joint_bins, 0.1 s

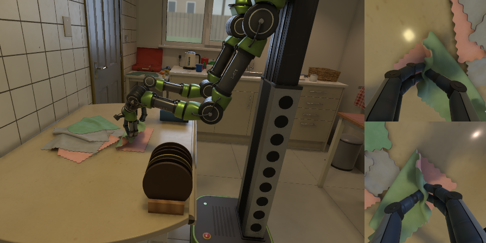R joints -8 15 85 25 -68 140, 605 -108 844, 0 0 -100, -71 -70 0, 0, tips 0 -9 146, 12 5 147, -12 5 147. L joints -10 15 85 23 -67 142, 605 91 843, 0 0 -100, 71 -70 0, 0, tips 0 7 143, 12 -8 145, -12 -8 145. Torso joints 656. Base. Camera 305 1119 1342, 3 -93 -36, -100 -6 6

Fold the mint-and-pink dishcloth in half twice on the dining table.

128 126 129 128 129 128 0 128 128 128 128 128 128 128 128 128 128 126 129 128 129 128 0 128 128 128 128 128 128 128 128 128 128 128 128 128
